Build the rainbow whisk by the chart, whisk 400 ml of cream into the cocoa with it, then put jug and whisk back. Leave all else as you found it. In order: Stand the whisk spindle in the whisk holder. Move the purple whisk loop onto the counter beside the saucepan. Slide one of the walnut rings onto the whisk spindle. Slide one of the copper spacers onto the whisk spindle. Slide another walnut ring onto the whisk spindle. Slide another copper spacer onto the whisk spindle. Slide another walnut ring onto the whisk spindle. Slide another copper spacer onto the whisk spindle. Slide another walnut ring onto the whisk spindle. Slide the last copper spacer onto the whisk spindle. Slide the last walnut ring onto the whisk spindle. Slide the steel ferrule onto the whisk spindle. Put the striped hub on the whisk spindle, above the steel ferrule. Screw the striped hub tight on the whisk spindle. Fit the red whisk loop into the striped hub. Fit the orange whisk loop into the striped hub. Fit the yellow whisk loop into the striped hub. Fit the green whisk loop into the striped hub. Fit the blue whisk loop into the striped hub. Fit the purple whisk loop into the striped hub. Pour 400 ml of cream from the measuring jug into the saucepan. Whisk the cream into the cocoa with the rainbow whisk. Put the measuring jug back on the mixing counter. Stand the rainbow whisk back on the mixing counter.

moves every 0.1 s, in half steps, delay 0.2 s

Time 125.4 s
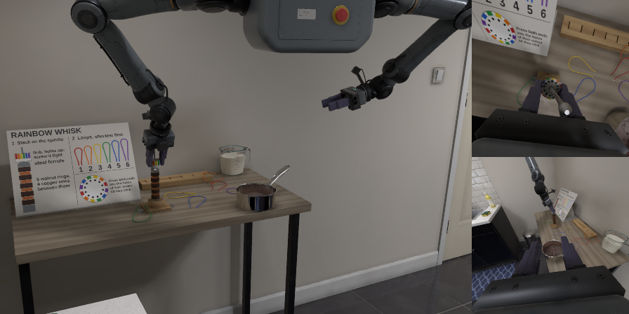C515 R581565665407529478475493597043e680483639 L432614637486592538594500535035e401490580

L500504497500600500500e500506446
L501504499500602500500
L500504497500602500500
L501504499500600500500
L500504500500600500500
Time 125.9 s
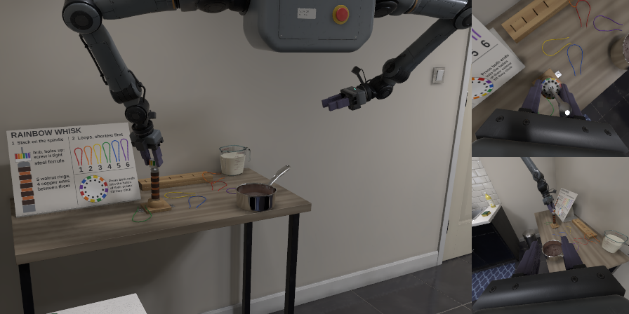C515 R581565665407529478475493597043e680483639 L431614637523591534583500444035e400490570

L500504500500602500500
L500504500500600500500e511496591
L500504500501586501500
L500504500500566503513e517488576
L500504500500540503500
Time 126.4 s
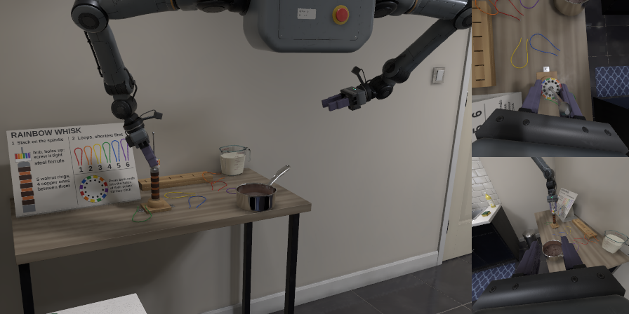C515 R581565665407529478475493597043e680483639 L431614637542591503507500400035e402489589

hold
hold
hold
hold
hold
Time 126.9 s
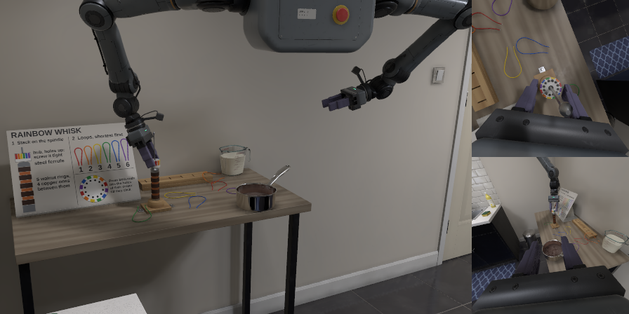C515 R581565665407529478475493597043e680483639 L431614637540591496490500401048e404488595

hold
L501500499
L503500500
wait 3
L500500500500478500500
L501500499500454500500
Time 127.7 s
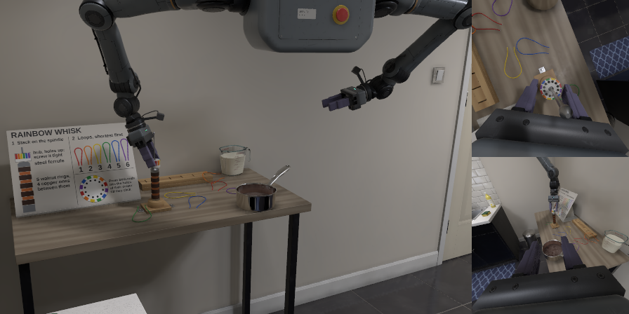C515 R581565665407529478475493597043e680483639 L432614637540591496490500401048e404488595

L500502497500428500500e485514419
L500500500500408500500
L497500497500400500500
L500500500501400499500
L501498501503400500500
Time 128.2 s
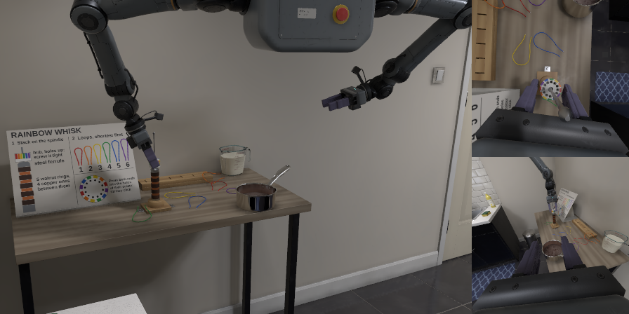C515 R581565665407529478475493597043e679482639 L432614637535592519549499413048e401491575

L501498501501398501500
L500500500500398500500
L501500499500400500500e501512507
L503500500500400500500
L501500501500400500500
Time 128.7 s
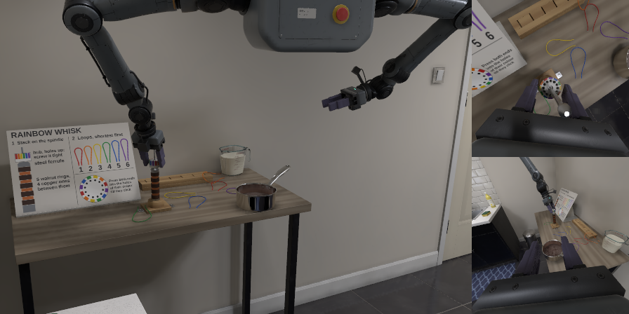C515 R581565665407529478475493597043e680483639 L432614637504592540600500492048e401493568

L501502501500410500500e508526548
L501500501501420501500
L500500503499424501500
L500502500497426500500
L500500503499426501500
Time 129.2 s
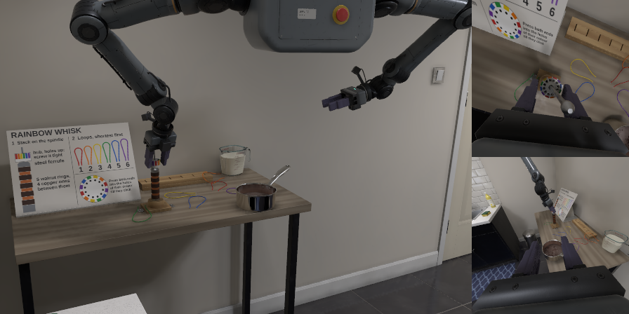C515 R581565665407529478475493597043e680483639 L432614637472591530571499570048e403501580

L500500500499426501500e532546567
L500502500497422500500
L499500501497412500500e539532574
L500502500497404500500e536502588
L499500501497400500500e531476591
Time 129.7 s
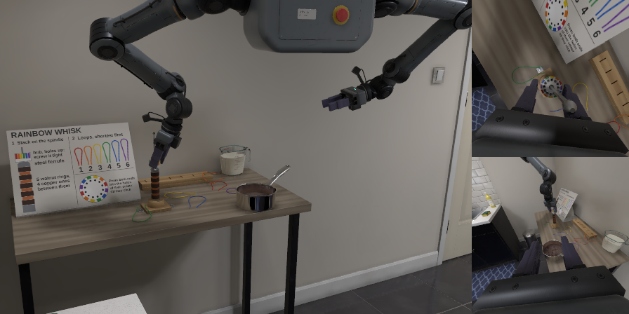C515 R581565665407529478475493597043e680483639 L432614637460592503506499600048e412512596

L497498500496398501500e524462581
L497498497496398499500e519460565
L497496500497398500500e512458547
L497496503497398500500e504472521
L499498501499398499500e494488500
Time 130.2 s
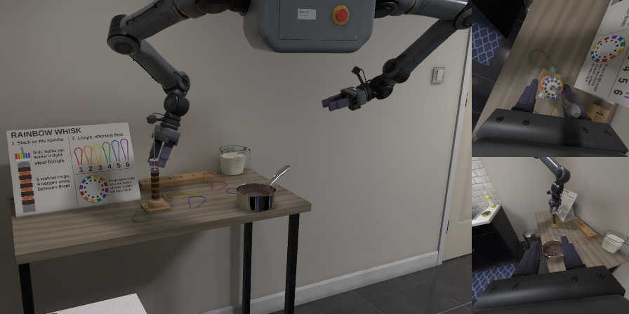C515 R581565665407529478475493597043e680483639 L432615637475592469422500562048e418503615

L499500499499400499500e487494484
L499500499500400500500
L499500499500400500500
L497500497500404500500
L497500500501420499500
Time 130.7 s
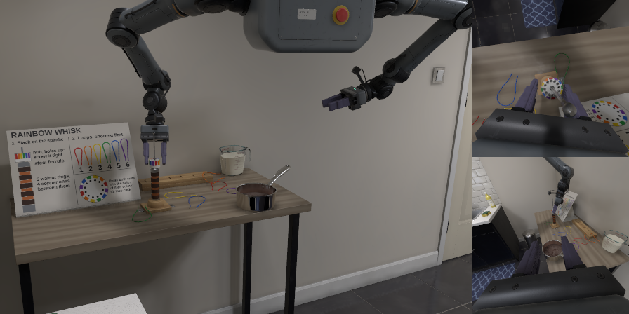C515 R581565665407529478475493597043e680483639 L432614637512591461405500470048e414503609

L500500500501442499460e479496456
L500500500500470500460
L500498503500492500460
hold
L500500500500500500462
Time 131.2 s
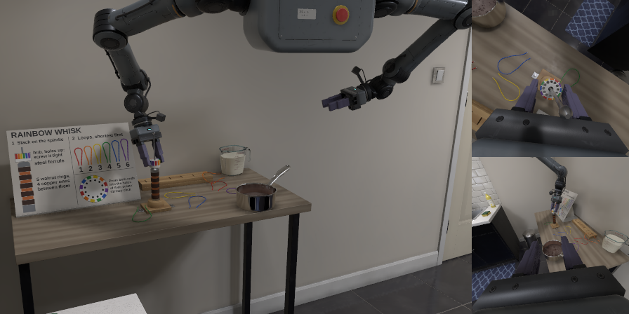C515 R581565665407529478475493597043e680483639 L432614637531591474435500424046e409503600

hold
hold
hold
L501500499500522500500
L501500499500546500500
L501502501500570500500
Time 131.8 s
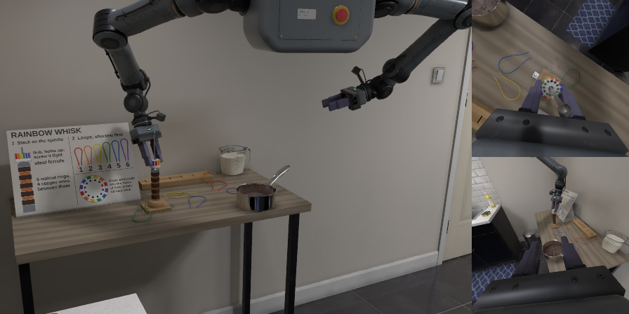C515 R581565665407529478475493597043e680483639 L432614637529591472430500429035e410503601

L501502501500590500500
L503502500500598500500
L503502500500598500500e525486548
L503502500500598500500
L503502500500598500500
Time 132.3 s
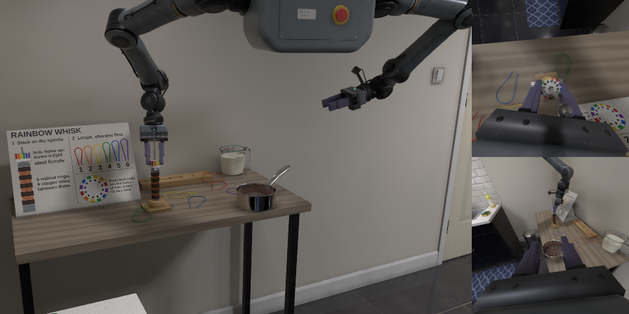C515 R581565665407529478475493597043e680483639 L432614637499591459400500502035e417501615

L503502500500598500500
L503502500501598499500e506480517
L503502500501598499500
L504502499501598499500e489492489
L503502497501598499500e472508457
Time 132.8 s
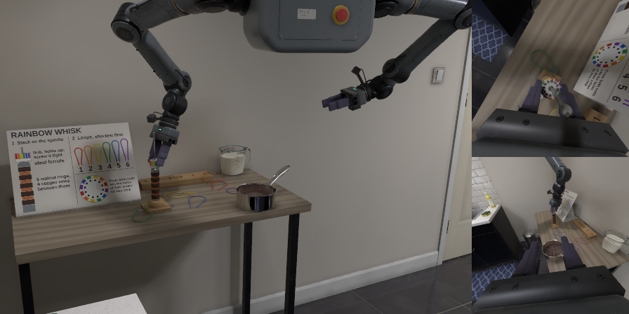C515 R581565665407529478475493597043e680483639 L432614637466591477444500583035e419496620

L501502499501596499500e461514435
L501502499501588499500e458514421
L501502499501580499500e459500422
L501502499501574499500e461488421
L500502500501570499500
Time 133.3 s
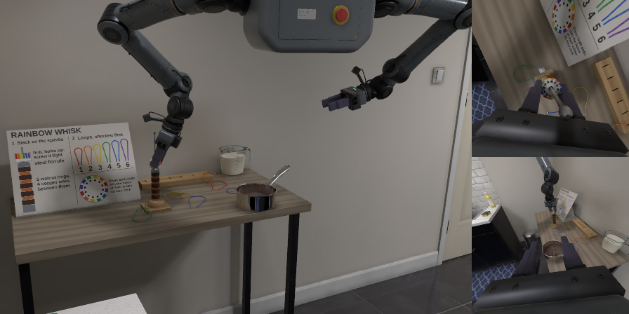C515 R581565665407529478475493597043e680483639 L432614637461591511527500596035e410498605

L500502500501568499500
L501502499499568499500e476474442
L501502499499570499500e479482433
L500502497501570499500e482490422
L500502497500574497500e486498415
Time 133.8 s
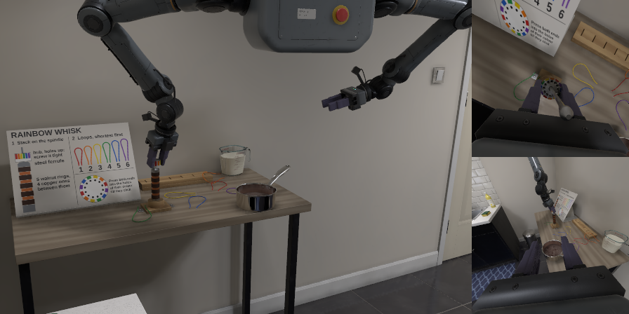C515 R581565665407529478475493597043e680483639 L432614637476591532581501559035e403492588

L501502499500584497500e492502415
L500502500500594497500e496502425
L500502500501598499500
L500502497501598499500
L500502500501598499500
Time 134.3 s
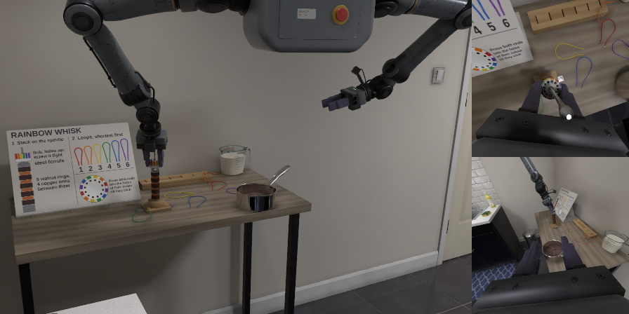C515 R581565665407529478475493597043e680483639 L432614637508591540598500480035e400491569

L500502500500598500500
L501502501500598500500
L501502501500598500500
L501502501500598500500
L500502500500588500500
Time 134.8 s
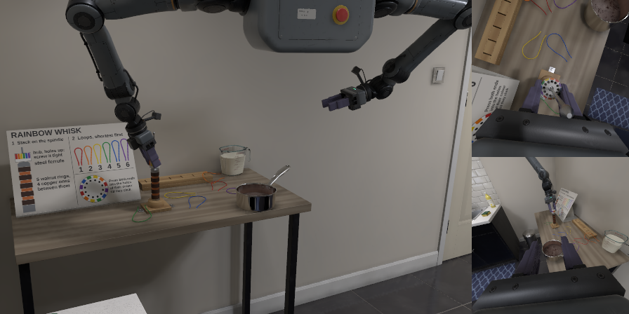C515 R581565665407529478475493597043e680483639 L432614637537591517542500409035e401490579

L501502501500568500500e517490579
L501502501500546500513e515484567
L500502500500522500500
L500502500
hold
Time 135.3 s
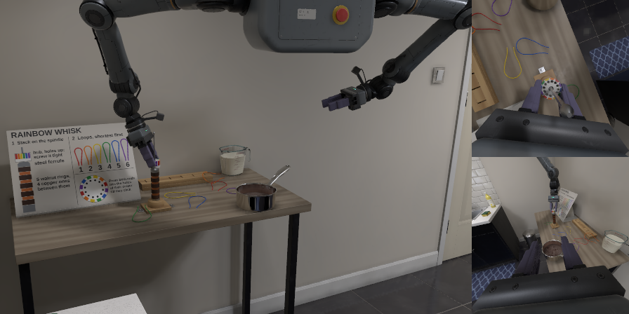C515 R581565665407529478475493597043e680483639 L432614637541591495487500401042e404488596

hold
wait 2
L500500500500478500500
L500500500500452500500
L500500497500430500500
L501500499500412500500
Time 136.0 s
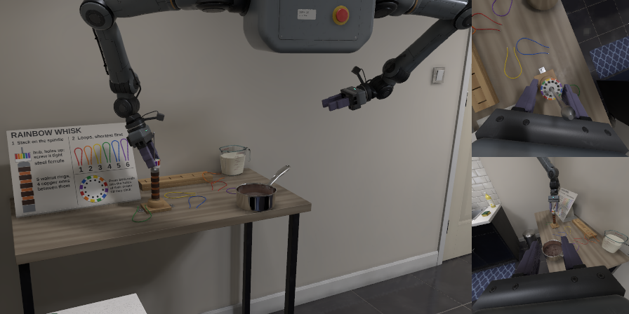C515 R581565665407529478475493597043e680483639 L432615637541591500499500400048e403489591

L500500497500402500500
L501500499500400500500
L500500500500402500500
L500500500503402500500
L500498500501400501500
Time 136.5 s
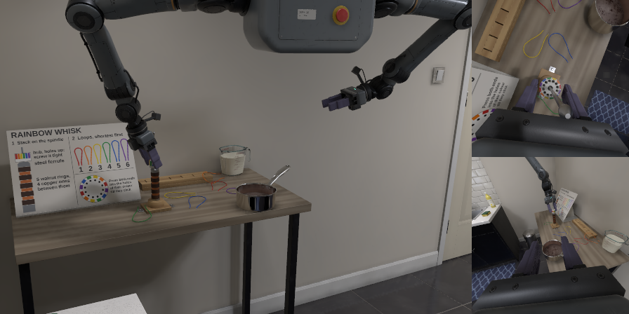C515 R581565665407529478475493597043e680483639 L432615637527592530576499435048e400491571

L503498500500400500500
L503500503500402500500
L503502500500404500500e507526533
L503502500500408500500e507522550
L501500501500414500500
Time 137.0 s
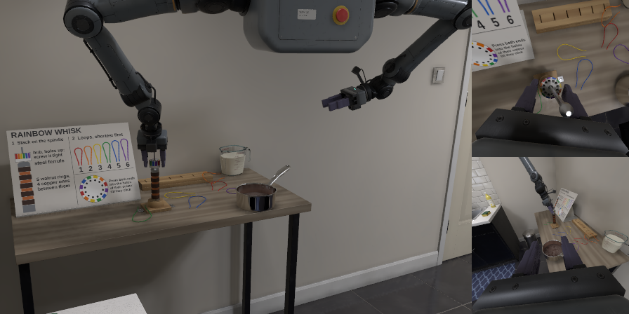C515 R581565665407529478475493597043e680483639 L432615637491592539597500524048e401495571

L500500503499420501500
L500502500499424501500
L499500501499426501500e525544562
L499500501499426501500
L499500501499422501500
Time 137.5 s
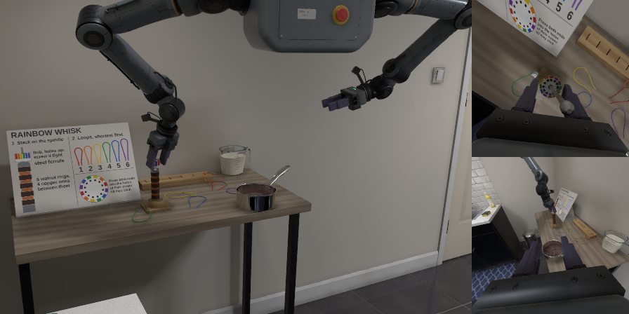C515 R581565665407529478475493597043e680483639 L433615637466592522551499586048e406505586

L500502500497414500500e541536572
L499502499496408499500e536504588
L499498501497402500500e531478591
L497498500496400501500e526464584
L497498500497400500500e521456569
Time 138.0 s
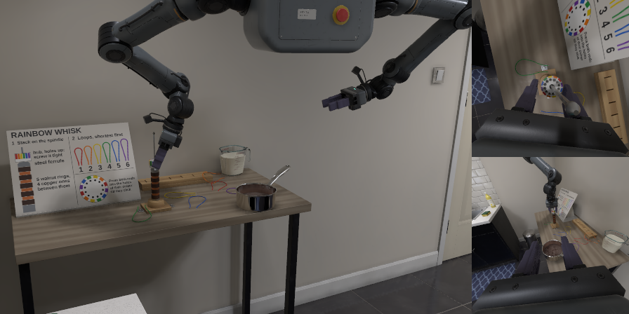C515 R581565665407529478475493597043e680483639 L433615637462592491474499596048e415509605

L497496500497400500500e515456552
L496496501497400500500e508470528
L497498500499400499500
L499500499499400499500e489496486
L497500497499402499500
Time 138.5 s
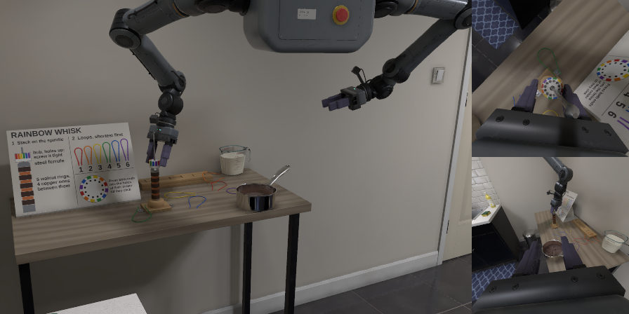C515 R581565665407529478475493597043e680483639 L432615638486592462406500534048e418502616

L497498503500402500500
L499500499500408500500e473506450
L499500499500428500500
L500500500501450499460
L500500500501474499460
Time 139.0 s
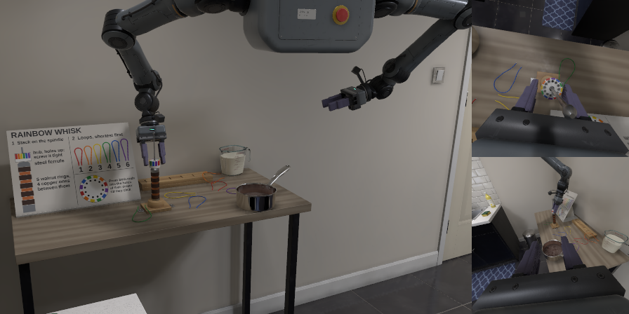C515 R581565665407529478475493597043e680483639 L432615637521591466416500447048e412502605

L500500500500492500460
hold
L500500500500502500460
hold
hold
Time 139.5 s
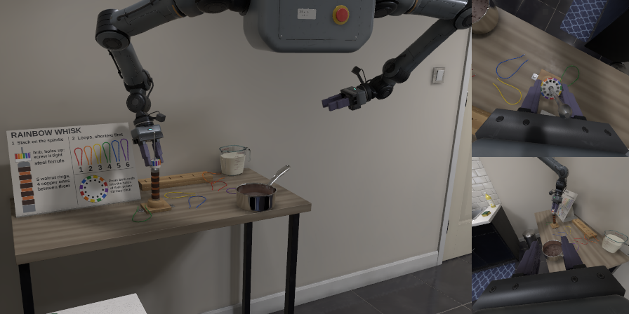C515 R581565665407529478475493597043e680483639 L432615637527591470426500433036e411503603

hold
L500500500500522500500
L501500499500548500500
L503500500500572500500
L503500500500592500500e528488560
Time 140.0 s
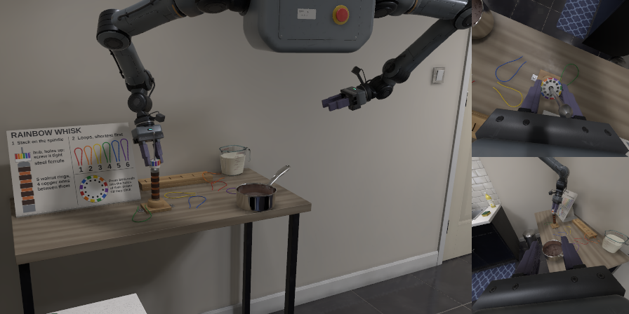C515 R581565665407529478475493597043e680483639 L432615637522591466415501447036e412503606

L503500500500600500500
L501500501500600500500
L503502500500600500500
L503502500500602500500e513484524
L503502500500602500500
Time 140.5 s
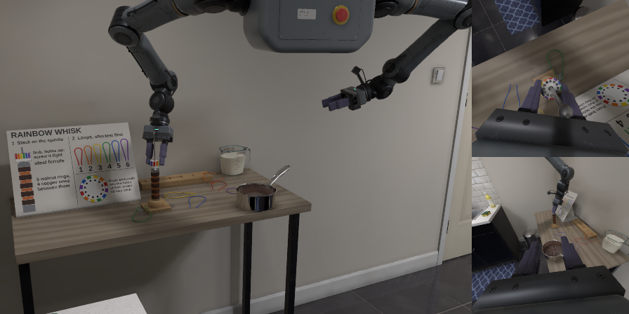C515 R581565665407529478475493597043e680483639 L432615637485591462407500536036e419500618

L503502500500600500500
L501502499501600499500e489492489
L501502499500600497500e472508457
L501502499500600497500e461512435
L501502499500598497500
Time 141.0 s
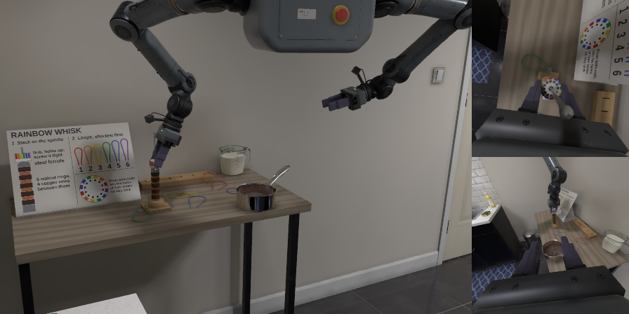C515 R581565665407529478475493597043e680483639 L432615637460591491478500598036e417497617

L501502499501588499500e458486429
L501502499500578500500
L501502499499574499500
L500502500499574499500
L501502499500572497500
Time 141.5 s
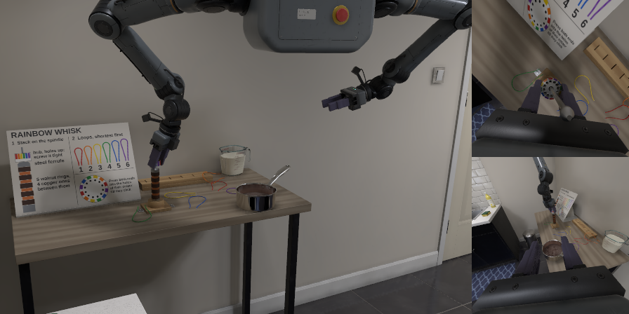C515 R581565665407529478475493597043e680483639 L432615637466591523557500582036e407493600

L501502499500572497500e479482439
L501502499499576499500e479494422
L501502499500582500500e483502415
L501502499501590499500e489506415
L501502499501598499500e493504425
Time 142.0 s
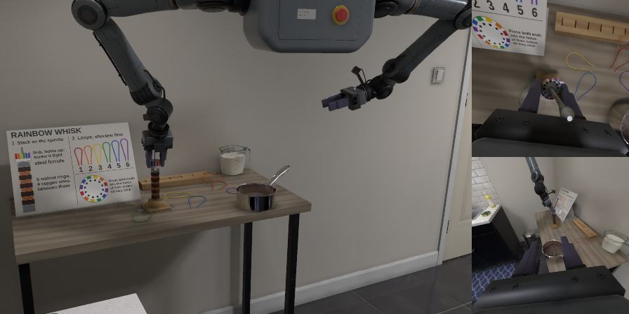C515 R581565665407529478475493597043e680483639 L432615637490591539597500523036e401488582

L500502500500602500500e499510448
L500502500500600500500e502514473
L499502499501600499500
L500502500501602499500
L501502501501602501500
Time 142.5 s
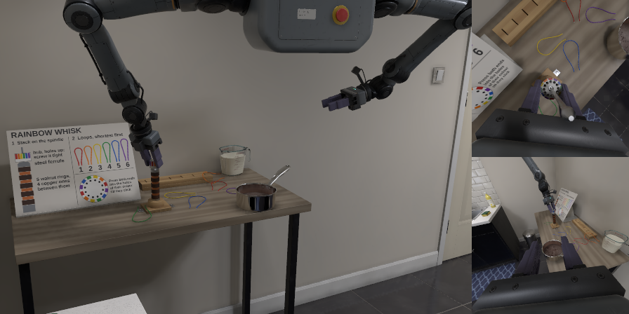C515 R581565665407529478475493597043e680483639 L432615637527591530575499434036e400491572

L501502501501600501500
L501502501500584500500e514494582
L500502503500564500512
L499500501501540501500
hold
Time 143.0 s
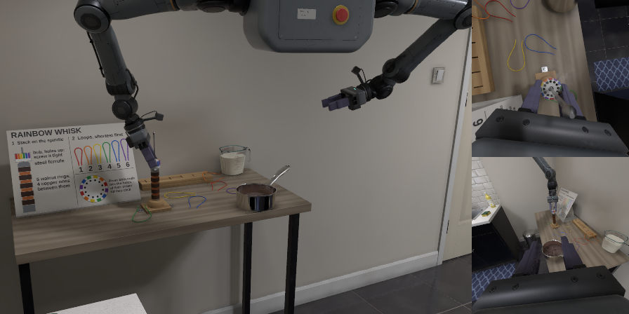C515 R581565665407529478475493597043e680483639 L432615637541591500501499400036e403490591

hold
hold
hold
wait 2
L501502499500478500500
L501502499500452500500
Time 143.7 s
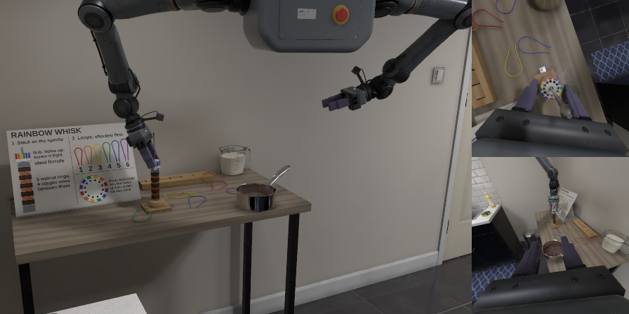C515 R581565665407529478475493597043e680483639 L431615637541591498495500400048e403489593

L500500497500428500500
L500500500500410500500
L501500499500402500500
L501500499501400499500
L500498500503400500500
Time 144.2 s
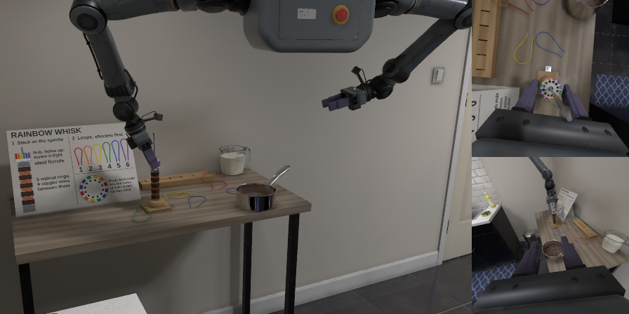C515 R581565665407529478475493597043e680483639 L432615637534592521553500415048e401491575

L500498500500400500500e500502475
L501500501500400500500
L501500501500398500500
L504502499500400500500
L503500500500402500500
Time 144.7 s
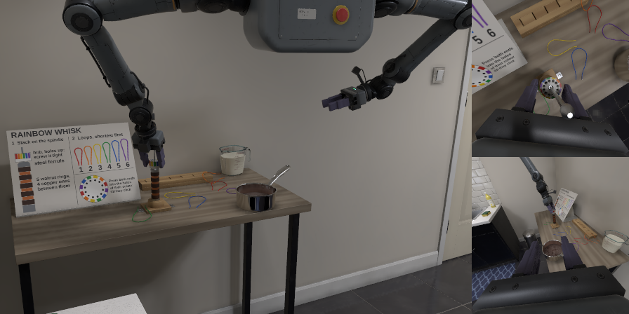C515 R581565665407529478475493597043e680483639 L432615637502591540600500496048e401493569

L501500501500408500500
L500500503499416501500
L499500501499424501500
L499500501499426501500
L500502500499426501500
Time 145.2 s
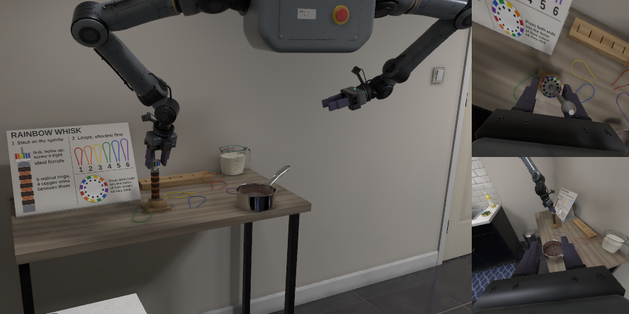C515 R581565665407529478475493597043e680483639 L432615637471592528568499574048e404503580

L499502501499424501500
L499502501497420500500e538544567
L500500500497412500500e538520584
L500500500497404500500e532490595
L497498500497400500500e528470591
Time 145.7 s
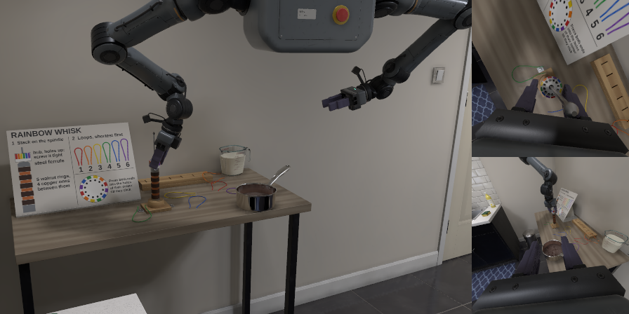C515 R581565665407529478475493597043e680483639 L433615637460592501500499600048e413513597

L494498500496398501500e522460576
L497498500497398500500e517458562
L499498501499398499500e510458547
L497496500499398499500e503468525
L497496500499400499500
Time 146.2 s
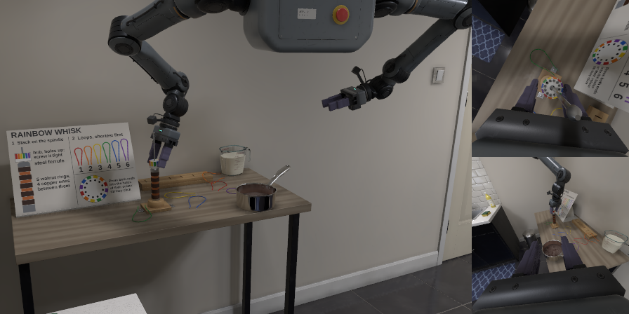C515 R581565665407529478475493597043e680483639 L432615637476592468418499558048e418504615

L499500499499400499500e486496480
L497502497499400499500
L497498503500400500500
L499500499500410500460
L499500499500448500460
